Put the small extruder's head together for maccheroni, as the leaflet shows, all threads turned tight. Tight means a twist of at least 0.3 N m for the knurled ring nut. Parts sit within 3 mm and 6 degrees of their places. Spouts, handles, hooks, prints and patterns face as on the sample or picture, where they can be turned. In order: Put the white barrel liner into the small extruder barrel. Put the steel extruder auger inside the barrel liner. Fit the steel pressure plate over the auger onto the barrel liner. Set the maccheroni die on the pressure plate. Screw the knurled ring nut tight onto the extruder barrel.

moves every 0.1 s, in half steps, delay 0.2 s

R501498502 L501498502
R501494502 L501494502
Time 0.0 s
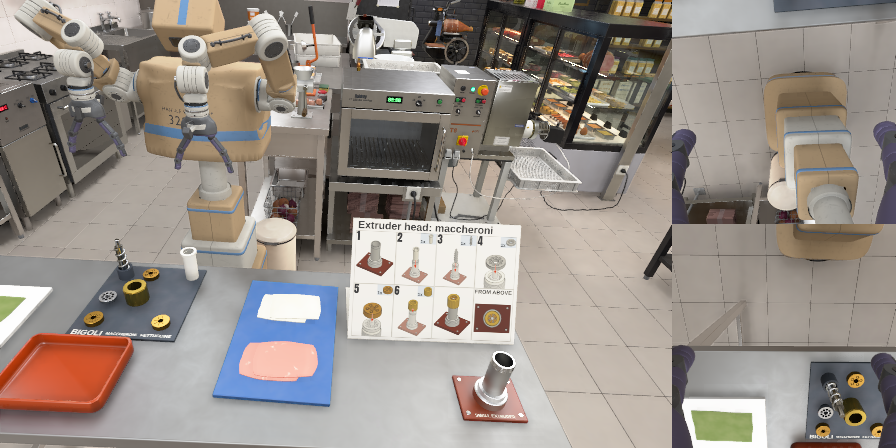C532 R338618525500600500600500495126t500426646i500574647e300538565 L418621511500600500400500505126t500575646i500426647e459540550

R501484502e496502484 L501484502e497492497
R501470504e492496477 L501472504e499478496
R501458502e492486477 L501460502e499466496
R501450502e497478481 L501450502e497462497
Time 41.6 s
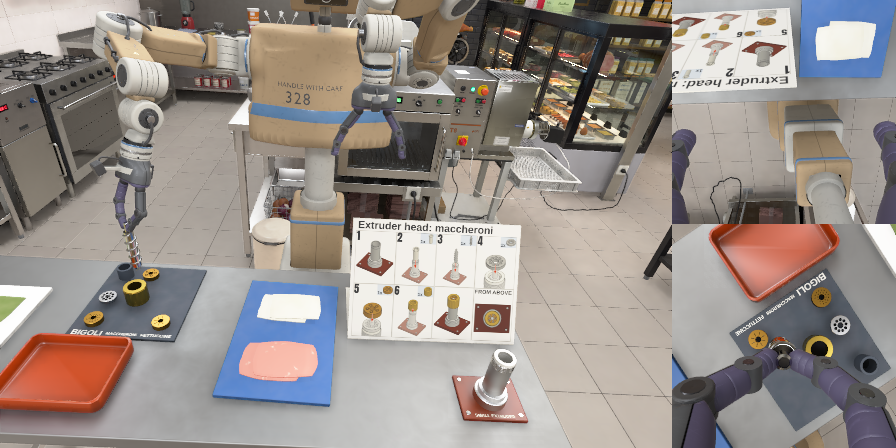C532 R399621433480594473419499559005t500488645i500510646e384537496 L526582459500600500400500501126t500575646i500426647e567504498

R543504458498488499500
R528508474498492499500
R515506490
R507500498
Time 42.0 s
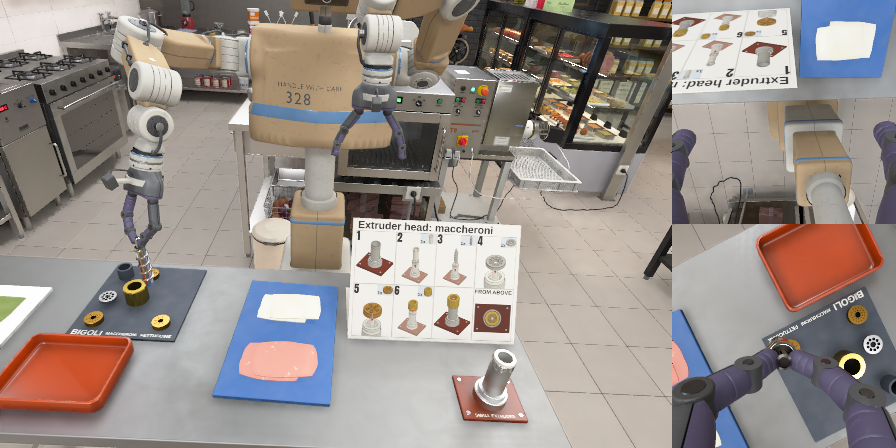C532 R409621420483594471413500550005t500488645i500510647e398538488 L526582459500600500400500501126t500575646i500426647e567504498

hold
hold
hold
hold
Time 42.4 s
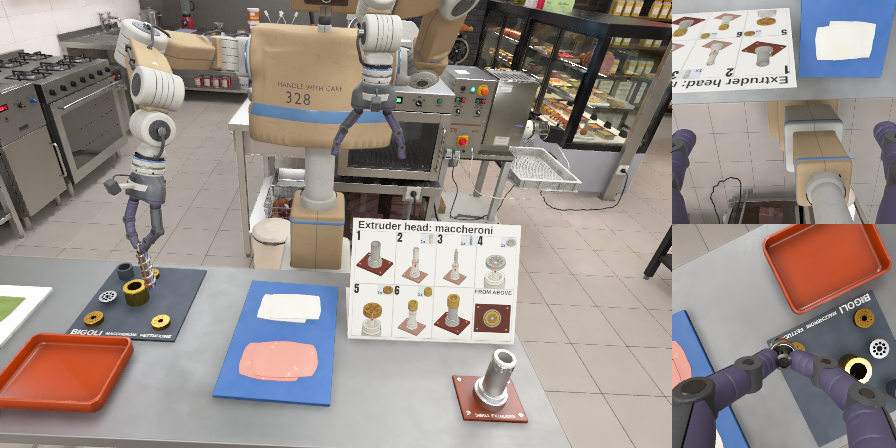C532 R410623419483594471413500549005t500488645i500510647e401540486 L526582459500600500400500501126t500575646i500426647e567504498

hold
hold
R500494506
hold
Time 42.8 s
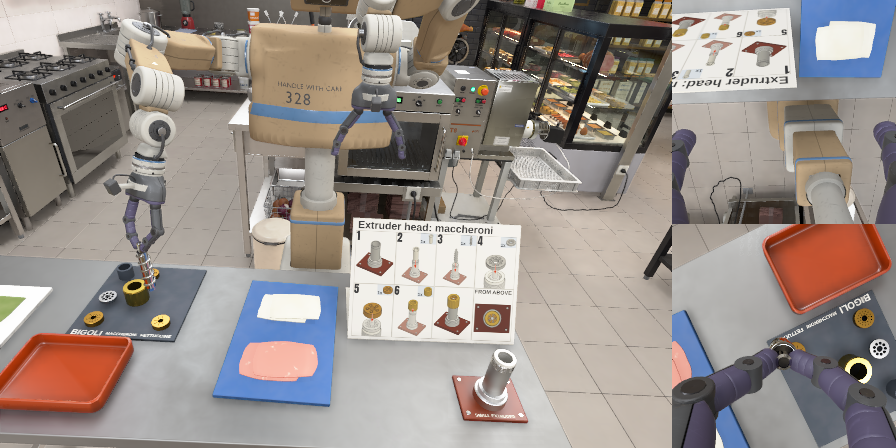C532 R410623419483594471413500549005t500488645i500510647e401540486 L526582459500600500400500501126t500575646i500426647e567504498

hold
R503496503
hold
B502503505
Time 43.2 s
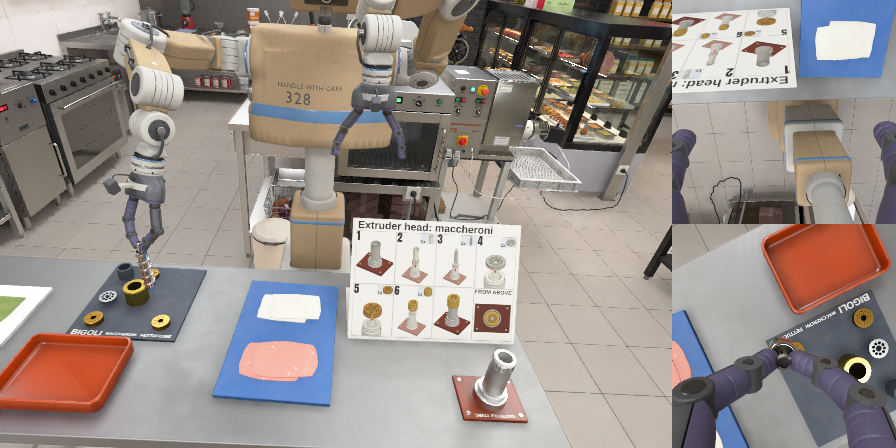C532 R410622419483594471413500549005t500488645i500510647e400540487 L526582459500600500400500501126t500575646i500426647e567504498

B505508515
B509514528
B512519539
R508494502 B515524549
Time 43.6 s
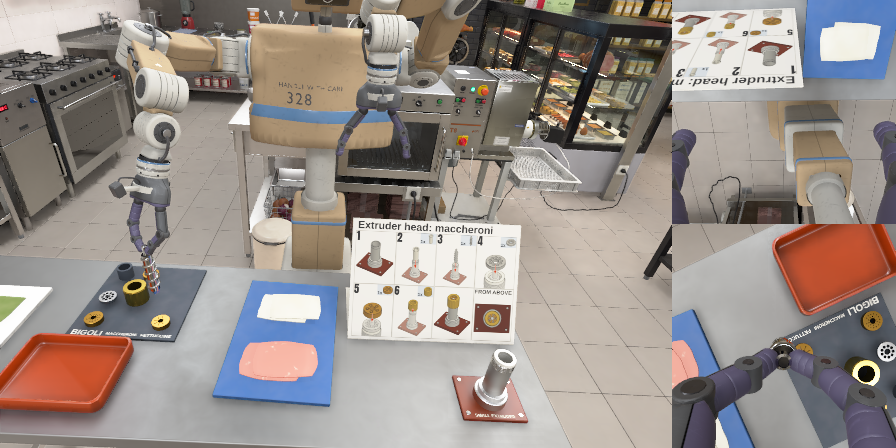C532 R413623417484594470412500547005t500488645i500510647e404540484 L529582459501600500400501499126t500575646i500426647e570504498

B517529557
B519533565
B521537572
B522539576
